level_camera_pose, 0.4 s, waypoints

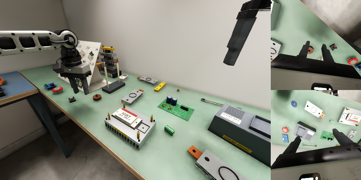R 239 46 189, 0 100 0, -98 0 19, 110. L -241 237 404, 1 100 0, -98 1 22, 41. Base. Camera 327, 0 50 87, 100 0 0
R560512297500600500402500519110 L440559351501600500402501522041 B500500500

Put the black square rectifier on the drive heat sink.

R559511298 L425562358500600500405500468041
